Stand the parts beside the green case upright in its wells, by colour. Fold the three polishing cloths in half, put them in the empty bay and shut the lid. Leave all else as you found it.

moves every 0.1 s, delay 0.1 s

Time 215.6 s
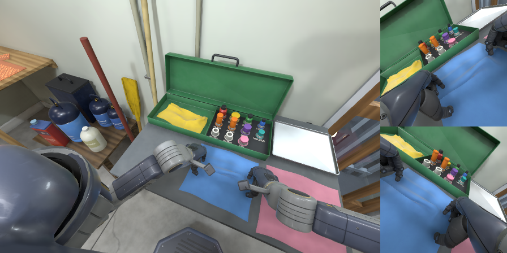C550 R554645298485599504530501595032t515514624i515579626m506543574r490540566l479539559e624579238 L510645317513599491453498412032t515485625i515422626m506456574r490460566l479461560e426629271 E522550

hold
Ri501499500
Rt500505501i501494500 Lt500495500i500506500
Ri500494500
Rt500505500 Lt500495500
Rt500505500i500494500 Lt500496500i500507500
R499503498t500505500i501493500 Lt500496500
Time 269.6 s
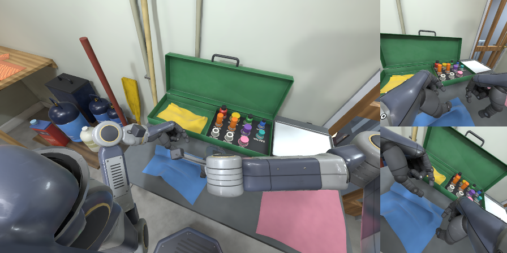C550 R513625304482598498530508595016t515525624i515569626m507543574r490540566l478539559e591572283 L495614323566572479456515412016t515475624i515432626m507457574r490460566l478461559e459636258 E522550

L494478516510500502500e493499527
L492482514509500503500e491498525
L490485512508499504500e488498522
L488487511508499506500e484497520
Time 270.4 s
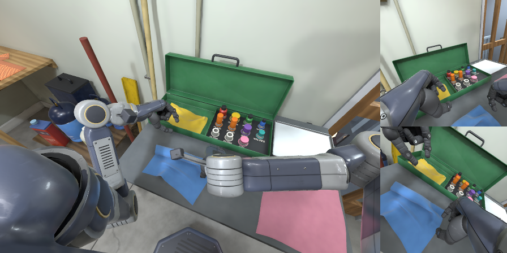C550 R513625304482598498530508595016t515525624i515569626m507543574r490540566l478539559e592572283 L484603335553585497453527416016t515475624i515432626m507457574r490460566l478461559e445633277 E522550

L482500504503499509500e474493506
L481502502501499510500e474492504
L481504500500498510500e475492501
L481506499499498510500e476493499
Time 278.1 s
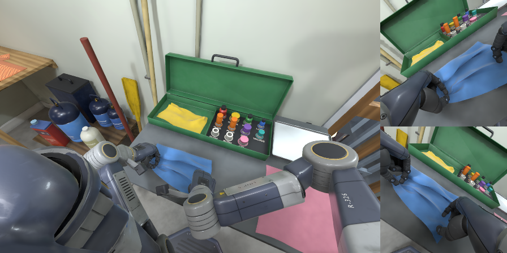C550 R504646295484599504530501595007t516533624i516567625m507543574r490540566l479539559e578585287 L465646319514599493454500411000t517460622i520446623m507455563r490457556l478458551e479632246 E522550

R500503501501500499500t502526490i503478493m500500497
Rt501509497i501493498m500500497r500500497l501500497
R499501499t500502500i500500501m500500497r500500497
R499502500t500505498i500496499m500500497l501501498 L499503500
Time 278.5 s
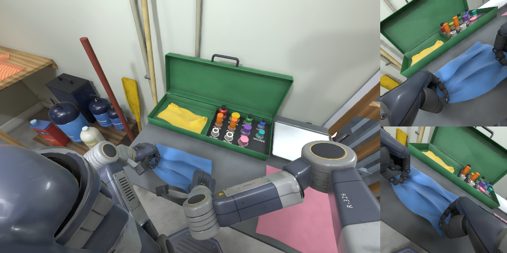C550 R504646295485599505530500595000t516544621i517559623m507544569r490540562l479539555e577585287 L465646319514599492453500411000t517460622i520446623m507455563r490457556l478458551e479632245 E522550

Rt500508497i501493498m500500497r500500497l500500498
R499503500t500511496i501490497m500500497l500500498
Rt501514495i502488496m500500497r500501497l500500498
Rt501516493i502485494m500500497l500501498 L499502501
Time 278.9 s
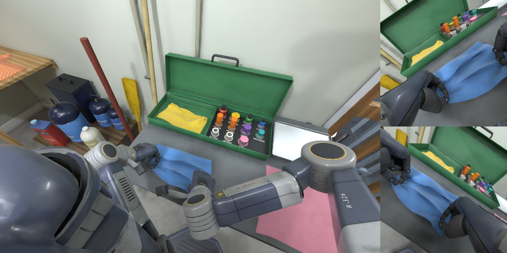C550 R504646296485599505530500595000t516545622i516559623m507544566r490540559l479539553e577585287 L465646319514599493454500411000t517460622i520446623m507455563r490457556l478458551e479632245 E522550

Rt502518492i503483493m500501498r500501498
Rm500501498r500501498l500501499
Rl500501499 L499503500
Rr500501499
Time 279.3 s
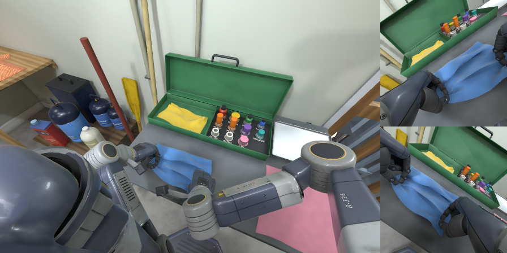C550 R504646296485599505530500595000t516545622i517559623m507545563r490541556l478541551e577585287 L465646319514599493454500411000t517460622i520446623m507455563r490457556l478458551e479632245 E522550

Rr499502499l500501500
Rl500501500
L499502501
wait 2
R500500501 L499500501
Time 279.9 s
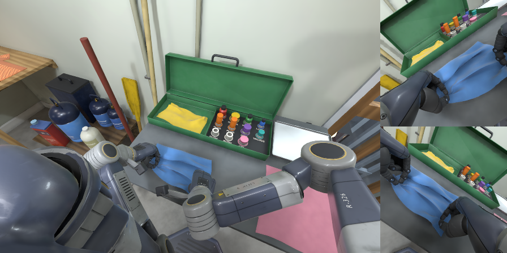C550 R504646295485599505530500595000t517545622i517559623m507545563r489543556l478542551e577585287 L465646319513599493454500411000t517460622i520446623m507455563r490457556l478458551e479632246 E522550

R500497502 L499497502
R501492504 L500491503
R503485506t501511495i501489496 L501485503i500518492
R504479507t500504499i500495499 L502478504
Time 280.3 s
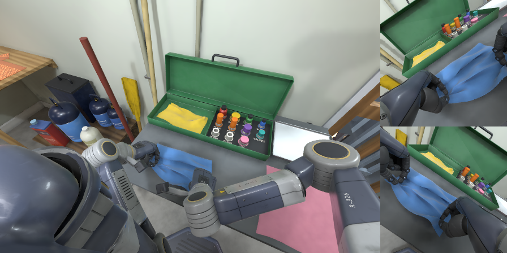C550 R505643297485599504530500595000t517545622i517559624m507545563r489543556l478542551e579583286 L465642320513599492454500411000t517459622i520446624m507455563r490457556l478458551e475633246 E522550

R505475509e509484501 L503474506500499499500
R506474511e511482501 L504474507t501480491i499518491
R507475511t500506498i500494498e512485499 L504475508
R508475512e512486498 L505475508t504481492
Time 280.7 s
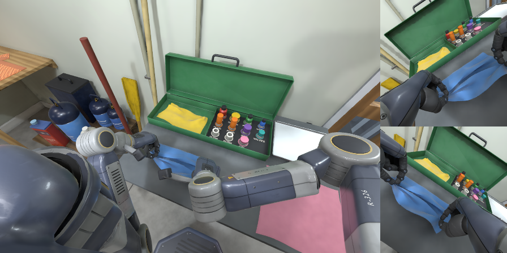C550 R507632302485599505530500595000t516545623i516560624m507545563r489543556l478542551e583576287 L467631324514599493454500411000t512457621i520448623m507455563r490457556l478458551e456636255 E522550

R508476513e513484498 L507475509i500517492
R509477513 L508475510t506487495i500511495
R510476514500500500500 L509475510
R508481511 L507481508t505507505i497492505m499501511r500503510l501503509
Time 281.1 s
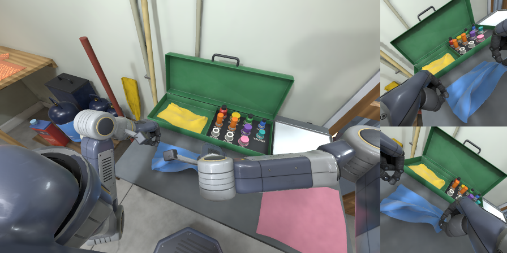C550 R511621308485599504530500595000t516545623i516560624m507545563r489543556l478542551e589570285 L470620328514599493454500411000t510450619i520455621m507455563r490457556l478458551e436633270 E522550

R504491504 L504491503t505507505i496492505
Li497496503
Lt507497499i500504498r500500502l500500501
Lt507497500i500503499m501500497r500500497l501500497
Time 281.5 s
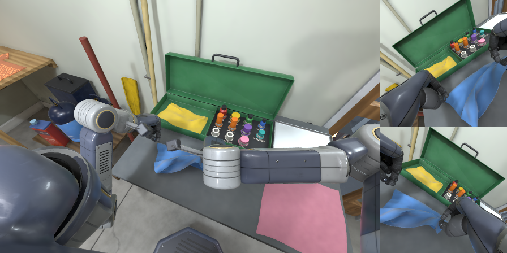C550 R512618310485599504530500595000t516545623i516560624m507545563r489543556l478542551e590569285 L471617329514599492454500411000t508454623i518453624m506456574r490460566l479461559e433631273 E522550

Lt507499500i500499500
Lm500500497r500500497
R501499499 Li501499500m500500497r500499498l500499498
Lt506500500i501499501r500499498
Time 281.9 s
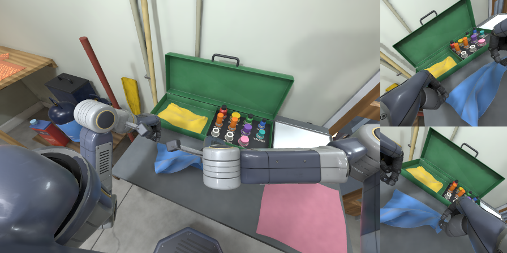C550 R512618310485599504530500595000t516545623i516560624m507545563r489543556l478542551e590569285 L471618329515599493454500411000t508454622i518453624m506456570r490460562l479461556e434631273 E522550

Lt506501500
Lt505501500i500499501
R500500499
Lt504502501i500497501m500500501
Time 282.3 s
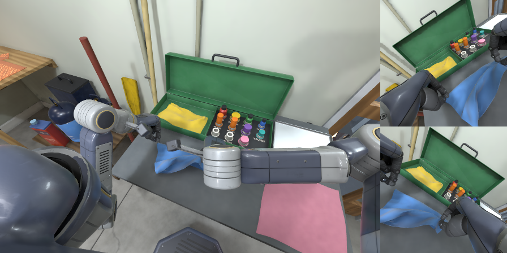C550 R512618310485599504530500595000t516545623i516560624m507545563r489543556l478542551e590569285 L471618329515599493454500411000t509455622i519453624m507456568r490459561l479460555e434631273 E522550

Lm500500502r500500501l500500501
Lr500500502l500500502
Li501497501m500500502
Lt504501500m500500501
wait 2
Lt503500501i500498501m500500499
Lr500500499l500500499
R501499499t501505499i501495499 Lt503500500m500500498r500500498
R501497499t500504499i500496499 Ll500500498
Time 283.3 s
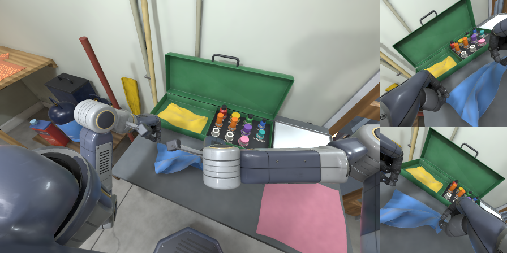C550 R512618310485599504530500595000t516545623i516560624m507545563r489543556l478542551e590569285 L471618329515599493454500411000t509455622i520453625m507457570r490459562l478460556e434631273 E522550

R502495500t500503499 Li501498501
R504492501
R505488502
R507483502i500497499m500500501r500500501 Lm500500499
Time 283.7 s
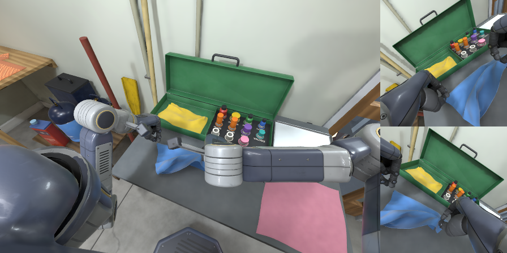C550 R513616310485599504530500595000t516545623i516560624m507545563r489543556l478542551e591567284 L471618329515599493454500411000t510455621i521452625m507457569r490459561l478460555e434631273 E522550

R508480503l501499501
R508480504t500502499e507488496
R508480504m500500501e507488496
R508480504r500499501e508490496
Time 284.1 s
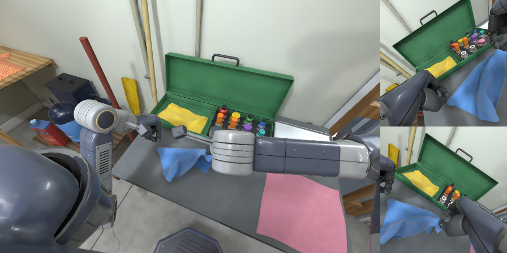C550 R517607312485599504530500595000t516545623i516560624m507544563r490543557l478541552e594563282 L471618329515599493454500411000t510455621i521452625m507457568r490459561l478460555e434632273 E522550

R508480504l500500501e508491495
R509480504m499500501e506492495
R510480503e509492494
R510481502e507491494
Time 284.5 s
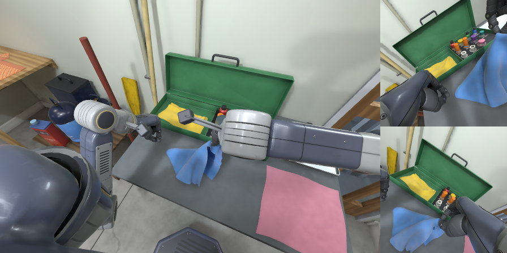C550 R520599315485599504530500595000t516545623i516560624m506544564r490542558l478541552e598559280 L471618329515599493454500411000t510455621i521452625m507457568r490459561l478460555e434632273 E522550

R510481501m500500501
R511482500
R512482499t500502500
R513482498
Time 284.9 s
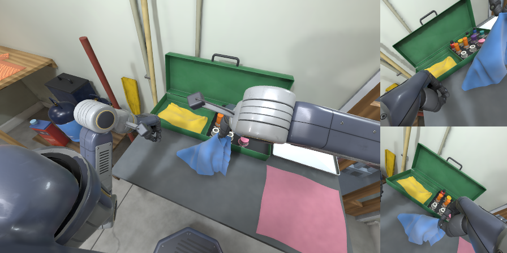C550 R525590316485599504530500595000t516545623i516560624m506544565r490542558l478541553e601555277 L471617329515599493454500411000t510455621i521452625m507457568r490459561l478460555e434631273 E522550

R513482498
R513483498
R513483497
R514482497e510491489
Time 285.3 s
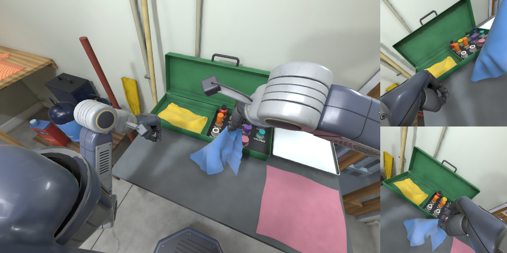C550 R531583315485599504530500595000t515545623i516560624m506544565r490542558l478541553e605553273 L471617329515599493454500411000t510455621i521452625m507457568r490459561l478460555e433631273 E522550

R514482497e512483485
R514483497e512481483
R513484497e510488486
R510486498e507495491
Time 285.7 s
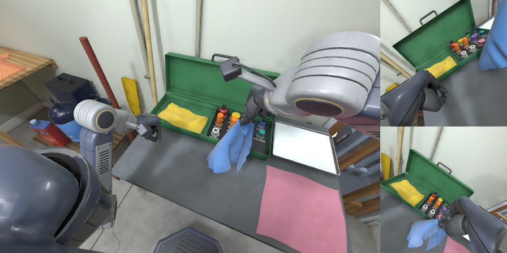C550 R537575314485599505530500595000t515545623i516560624m506544565r490542558l478541553e610547267 L471617329515599493454500411000t510455621i521452625m507457568r490459561l478460555e433631273 E522550

R508489498
R505493499 L500499499
R503496499
hold
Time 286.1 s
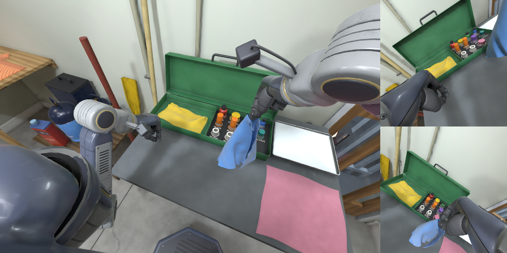C550 R540571314485599504530500595000t515545623i516560624m506544565r490542558l478541553e611546265 L471617329514599493454500411000t510455621i521452625m507457568r490459561l478460555e433631273 E522550

hold
hold
hold
hold
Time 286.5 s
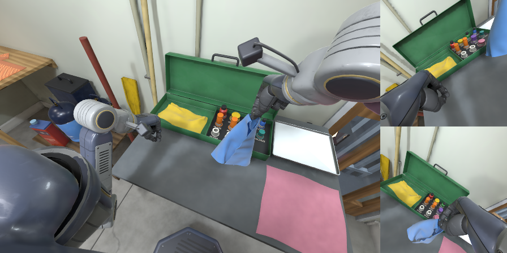C550 R540571314485599504530500595000t515545623i516560624m506544565r490542558l478541553e611546265 L471617329514599493454500411000t510455621i521452625m507457568r490459561l478460555e433631273 E522550

hold
hold
hold
hold
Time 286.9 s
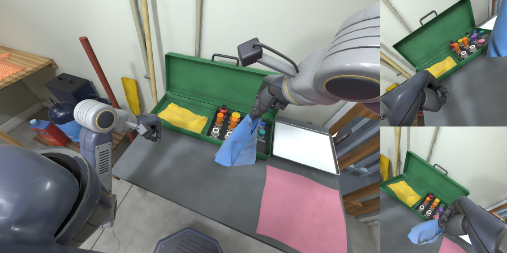C550 R540571314485599504530500595000t515545623i516560624m506544565r490542558l478541553e611546265 L471617329514599493454500411000t510455621i521452625m507457568r490459561l478460555e433631273 E522550

hold
hold
hold
hold
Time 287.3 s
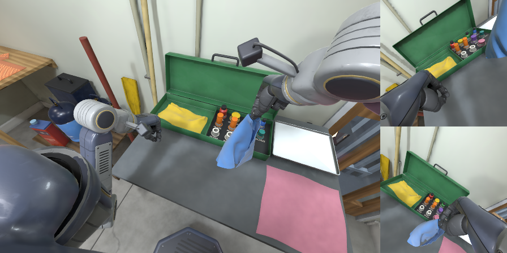C550 R540571314485599504530500595000t515545623i516560624m506544565r490542558l478541553e611546265 L471617329514599493454500411000t510455621i521452625m507457568r490459561l478460555e433631273 E522550

hold
hold
hold
hold
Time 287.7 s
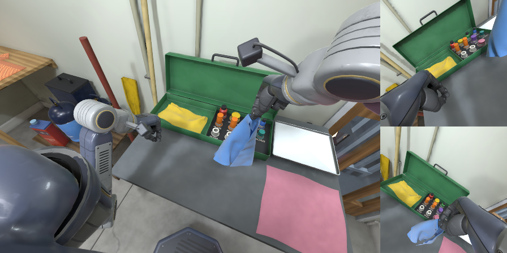C550 R540571314485599504530500595000t515545623i516560624m506544565r490542558l478541553e611546265 L471617329514599493454500411000t510455621i521452625m507457568r490459561l478460555e433631273 E522550

hold
Li499499500
Lt503500501
hold
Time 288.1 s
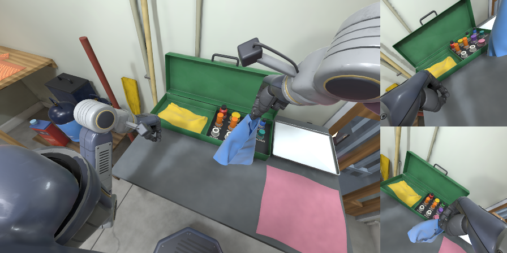C550 R540571314485599504530500595000t515545623i516560624m506544565r490542558l478541553e611546265 L471617329514599493454500411000t510455621i520453625m507457568r490459561l478460555e433631273 E522550

Li500498501
Lt503500500i500497501
Lt503501500i501497501m500500501l501500501
Lt503500500
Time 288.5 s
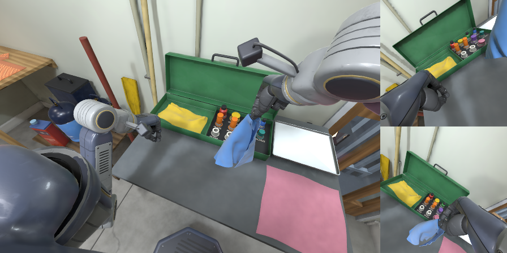C550 R540571314485599504530500595000t515545623i516560624m506544565r490542558l478541553e611546265 L471617329514599493454500411000t509455622i520452625m507457568r490459561l478460555e433631273 E522550

Ll501500500
Li500499500
hold
Lm500500499
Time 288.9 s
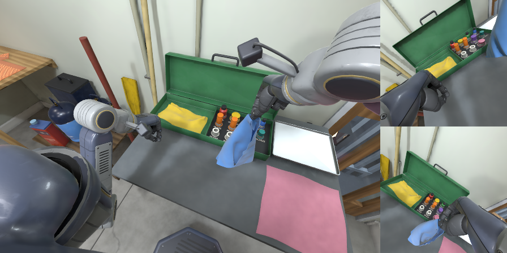C550 R540571314485599504530500595000t515545623i516560624m506544565r490542558l478541553e611546265 L471617329514599493454500411000t510455621i521451625m507457569r490459561l479460555e433631273 E522550

hold
hold
hold
hold
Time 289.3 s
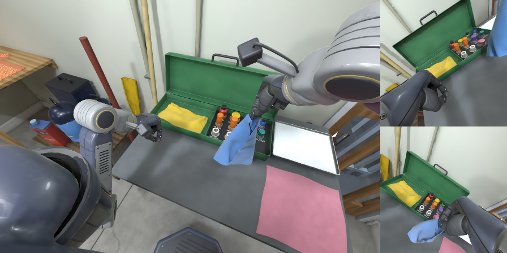C550 R540571314485599504530500595000t515545623i516560624m506544565r490542558l478541553e611546265 L471617329514599493454500411000t510455621i521451625m507457568r490459561l479460555e433631273 E522550

hold
hold
hold
hold
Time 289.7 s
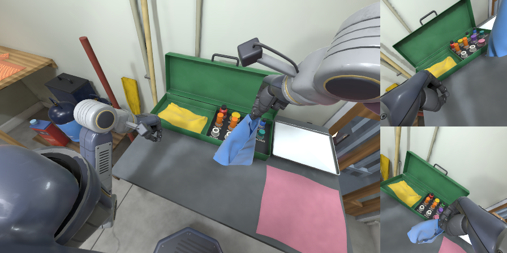C550 R540571314485599504530500595000t515545623i516560624m506544565r490542558l478541553e611546265 L471617329514599493454500411000t510455621i521451625m507457568r490459561l479460555e433631273 E522550

hold
hold
hold
hold
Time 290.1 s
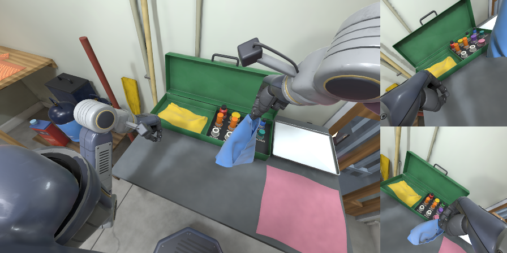C550 R540571314485599504530500595000t515545623i516560624m506544565r490542558l478541553e611546265 L471617329514599493454500411000t510455621i521451625m507457568r490459561l479460555e433631273 E522550

hold
hold
Lt502501500
hold
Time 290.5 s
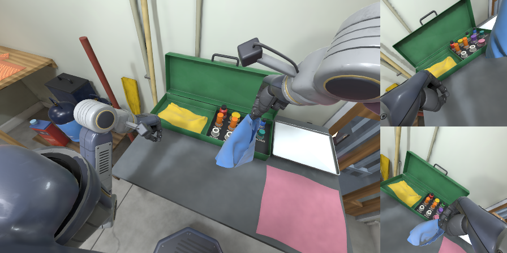C550 R540571314485599504530500595000t515545623i516560624m506544565r490542558l478541553e611546265 L471617329514599493454500411000t510455621i521451625m507457568r490459561l479460555e433631273 E522550

hold
hold
hold
hold
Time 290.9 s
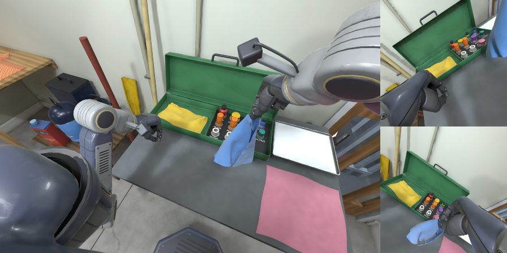C550 R540571314485599504530500595000t515545623i516560624m506544565r490542558l478541553e611546265 L471617329514599493454500411000t510455621i521451625m507457568r490459561l479460555e433631273 E522550

hold
hold
hold
hold
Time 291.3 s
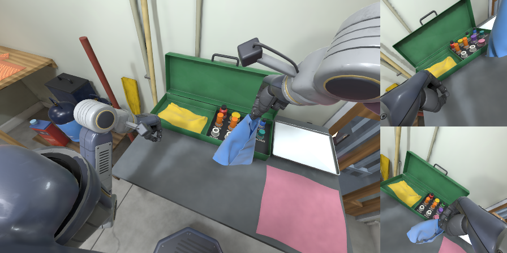C550 R540571314485599504530500595000t515545623i516560624m506544565r490542558l478541553e611546265 L471617329514599493454500411000t510455621i521451625m507457568r490459561l479460555e433631273 E522550

hold
hold
hold
hold
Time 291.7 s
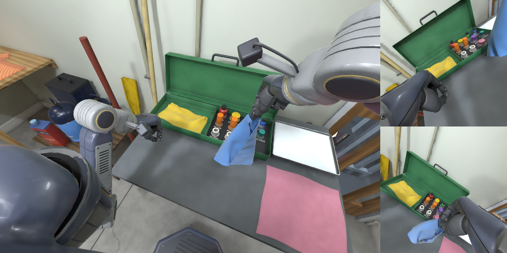C550 R540571314485599504530500595000t515545623i516560624m506544565r490542558l478541553e611546265 L471617329514599493454500411000t510455621i521451625m507457568r490459561l479460555e433631273 E522550

hold
hold
hold
hold
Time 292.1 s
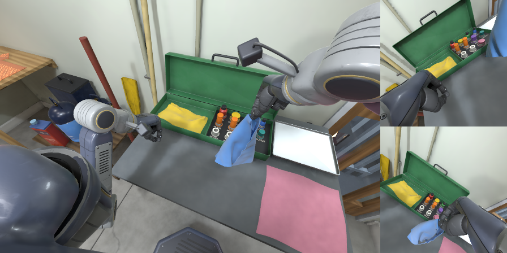C550 R540571314485599504530500595000t515545623i516560624m506544565r490542558l478541553e611546265 L471617329514599493454500411000t510455621i521451625m507457568r490459561l479460555e433631273 E522550

hold
hold
hold
hold
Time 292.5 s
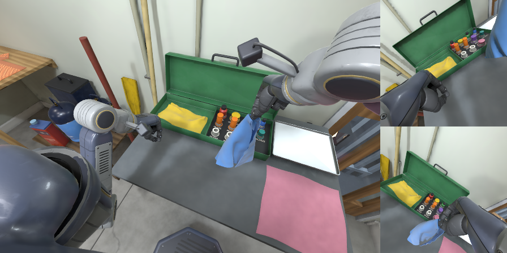C550 R540571314485599504530500595000t515545623i516560624m506544565r490542558l478541553e611546265 L471617329514599493454500411000t510455621i521451625m507457568r490459561l479460555e433631273 E522550

hold
hold
hold
hold
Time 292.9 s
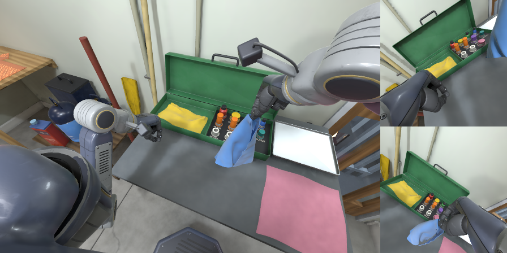C550 R540571314485599504530500595000t515545623i516560624m506544565r490542558l478541553e611546265 L471617329514599493454500411000t510455621i521451625m507457568r490459561l479460555e433631273 E522550

hold
Lt503500501i500500501
hold
hold
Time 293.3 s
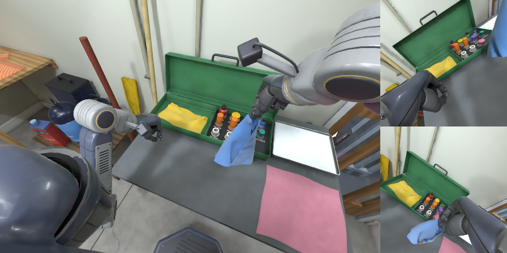C550 R540571314485599504530500595000t515545623i516560624m506544565r490542558l478541553e611546265 L471617329514599493454500411000t510455621i521450625m507457568r490459561l479460555e433631273 E522550

Lt502500500
hold
hold
hold
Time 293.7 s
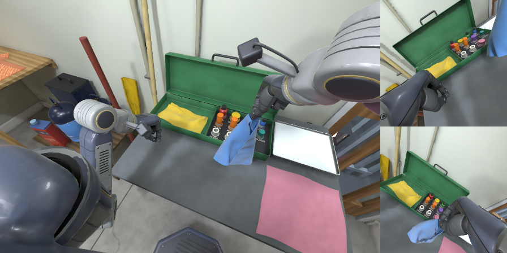C550 R540571314485599504530500595000t515545623i516560624m506544565r490542558l478541553e611546265 L471617329514599493454500411000t510456622i521452625m507457568r490459561l479460555e433631273 E522550

hold
hold
hold
hold
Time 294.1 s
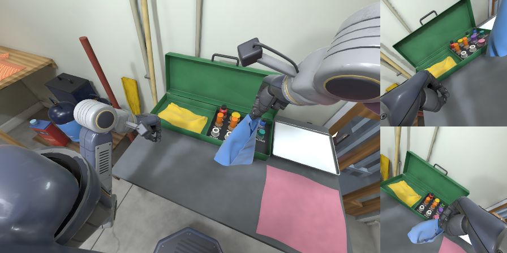C550 R540571314485599504530500595000t515545623i516560624m506544565r490542558l478541553e611546265 L471617329514599493454500411000t510456622i521452625m507457568r490459561l479460555e433631273 E522550

hold
hold
hold
hold
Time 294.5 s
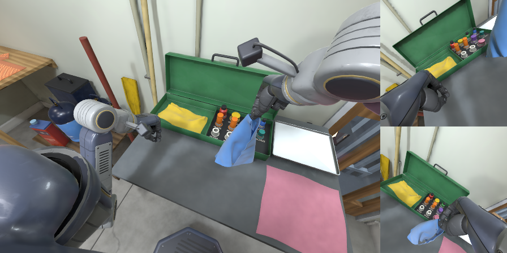C550 R540571314485599504530500595000t515545623i516560624m506544565r490542558l478541553e611546265 L471617329514599493454500411000t510456622i521452625m507457568r490459561l479460555e433631273 E522550

hold
hold
Lt502500500
hold
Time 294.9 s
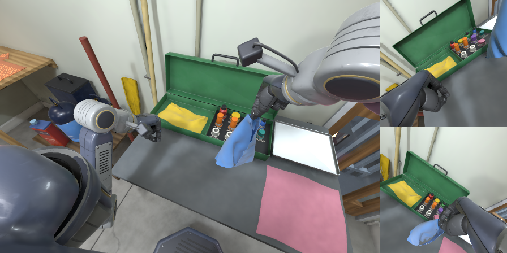C550 R540571314485599504530500595000t515545623i516560624m506544565r490542558l478541553e611546265 L471617329514599493454500411000t510456622i521452625m507457568r490459561l479460555e433631273 E522550

hold
hold
hold
hold
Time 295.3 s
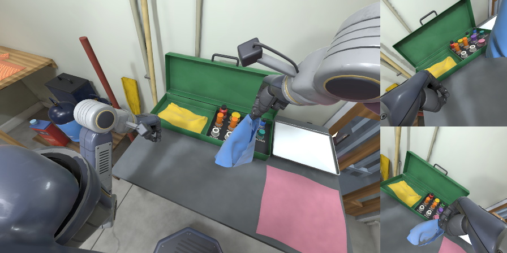C550 R540571314485599504530500595000t515545623i516560624m506544565r490542558l478541553e611546265 L471617329514599493454500411000t510456621i521452625m507457568r490459561l479460555e433631273 E522550

hold
hold
hold
hold
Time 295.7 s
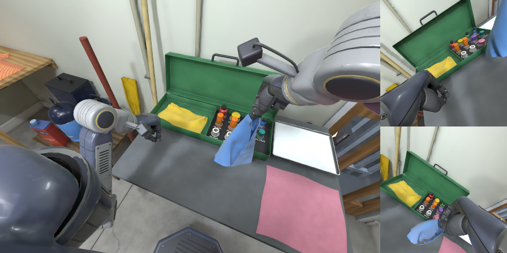C550 R540571314485599504530500595000t515545623i516560624m506544565r490542558l478541553e611546265 L471617329514599493454500411000t510456621i521452625m507457568r490459561l479460555e433631273 E522550

hold
hold
hold
hold
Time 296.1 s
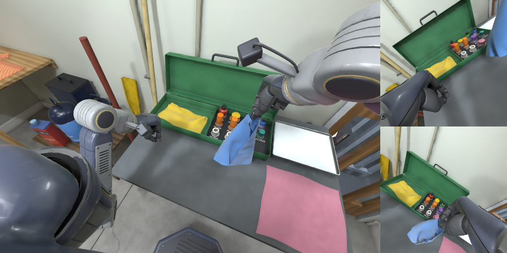C550 R540571314485599504530500595000t515545623i516560624m506544565r490542558l478541553e611546265 L471617329514599493454500411000t510456621i521452625m507457568r490459561l479460555e433631273 E522550

hold
hold
hold
Li501498501
